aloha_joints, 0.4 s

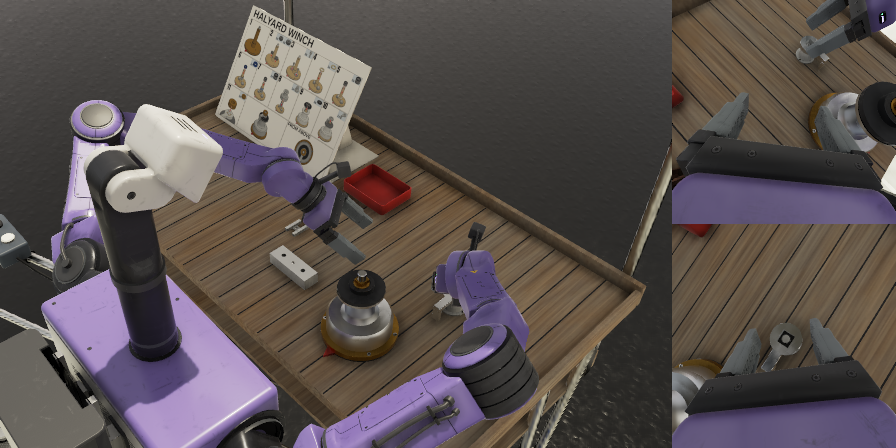R joints 123 23 43 91 112 26 1, 635 -52 60, 46 43 -78, 68 -73 0, 70. L joints 126 58 52 116 96 34 -10, 548 130 107, 46 -57 -68, -78 -63 0, 94. Torso joints 680. Base. Camera -183 -618 1070, 50 56 -66, 75 -66 1
[2.194, 1.017, 0.906, 2.025, 1.678, 0.597, -0.183, 1.00, 2.145, 0.410, 0.755, 1.591, 1.951, 0.461, 0.015, 0.74, 0.680, 0.000, 0.000, 0.000]

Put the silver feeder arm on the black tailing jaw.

[2.193, 1.016, 0.907, 2.024, 1.679, 0.597, -0.185, 1.00, 2.116, 0.393, 0.751, 1.571, 1.942, 0.438, 0.030, 0.74, 0.680, 0.000, 0.000, 0.000]
